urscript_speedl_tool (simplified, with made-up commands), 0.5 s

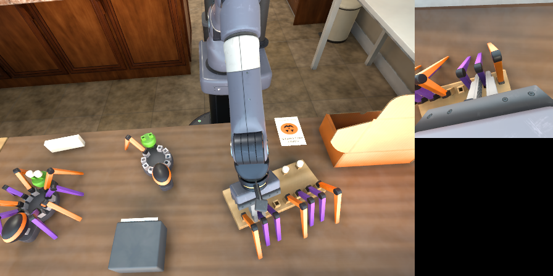R 91 625 202, 14 93 -34, -93 1 -36, 12. Base. Camera 687, -6 80 59, 100 7 0

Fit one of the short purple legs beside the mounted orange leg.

speedl(in_tool([0.037, -0.003, -0.095, 0.00, 0.00, 0.00]), a=5)
rq_move(255)
set_base([0.000, 0.000, 0.000])
